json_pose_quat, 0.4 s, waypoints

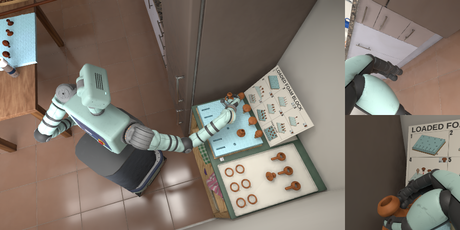R 592 -468 1022, 52 63 -58, 79 -62 4, 19, tips 16 23 104, 19 53 105, 7 56 105. L 83 384 693, 17 29 -94, -98 8 -16, 81, tips 13 10 103, 18 -89 104, 3 -90 105. Base. Camera -139 -587 2216, 33 26 -91, 57 -82 -3
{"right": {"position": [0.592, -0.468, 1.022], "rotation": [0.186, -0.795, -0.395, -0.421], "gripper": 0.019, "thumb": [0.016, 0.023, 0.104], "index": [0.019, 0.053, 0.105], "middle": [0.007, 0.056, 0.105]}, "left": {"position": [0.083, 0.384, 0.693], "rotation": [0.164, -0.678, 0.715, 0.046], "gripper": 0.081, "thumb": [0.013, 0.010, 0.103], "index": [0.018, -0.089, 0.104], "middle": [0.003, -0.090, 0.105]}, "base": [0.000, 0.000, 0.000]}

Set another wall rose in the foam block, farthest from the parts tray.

{"right": {"position": [0.616, -0.470, 0.959], "rotation": [0.211, -0.742, -0.328, -0.545], "gripper": 0.005, "thumb": [0.017, 0.043, 0.097], "index": [0.018, 0.042, 0.101], "middle": [0.005, 0.047, 0.102]}, "left": {"position": [0.083, 0.384, 0.692]}}
